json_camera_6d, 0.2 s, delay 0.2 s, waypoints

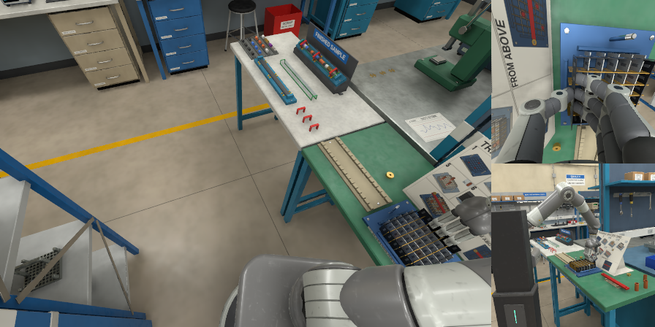R 660 223 752, -10 60 79, -93 23 -29, 0, tips 0 -9 174, 30 10 177, 0 9 178, -30 9 177. Base. Camera 816, 0 -58 -81
{"arm": {"position": [0.660, 0.223, 0.752], "rotation": [0.360, 0.762, -0.538, -0.928, 0.230, -0.295], "gripper": 0.000, "thumb": [0.000, -0.009, 0.174], "index": [0.030, 0.010, 0.177], "middle": [0.000, 0.009, 0.178], "ring": [-0.030, 0.009, 0.177]}, "base": [0.000, 0.000, 0.000]}

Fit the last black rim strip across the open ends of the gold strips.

{"arm": {"position": [0.660, 0.225, 0.756], "rotation": [0.345, 0.763, -0.546, -0.933, 0.218, -0.285], "gripper": 0.000, "thumb": [0.000, 0.014, 0.161], "index": [0.030, -0.005, 0.171], "middle": [0.000, -0.006, 0.171], "ring": [-0.030, -0.005, 0.171]}, "base": [0.000, 0.000, 0.000]}
